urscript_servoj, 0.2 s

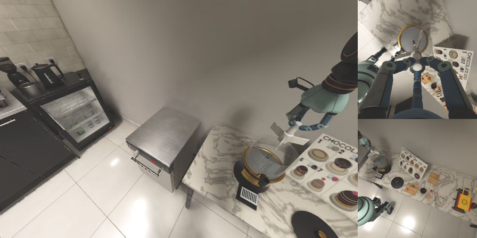R joints -6 14 69 -2 81 70, 528 46 442, 13 -1 -99, 44 -90 7, 15, tips 0 -14 147, 13 7 146, -16 9 146. Torso joints 269. Base. Camera 44 253 744, 63 38 -68, 52 -86 0
servoj([-0.1026, 0.2504, 1.2108, -0.0370, 1.4094, 1.2171])
rq_move(227)
set_thumb([0.000, -0.014, 0.147])
set_index([0.013, 0.007, 0.146])
set_middle([-0.016, 0.009, 0.146])
set_torso([0.269])
set_base([0.000, 0.000, 0.0000])

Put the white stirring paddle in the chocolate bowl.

servoj([-0.1141, 0.2548, 1.2860, -0.0622, 1.3339, 1.3718])
rq_move(254)
set_thumb([-0.002, 0.002, 0.138])
set_index([-0.003, -0.002, 0.136])
set_middle([0.004, -0.004, 0.134])
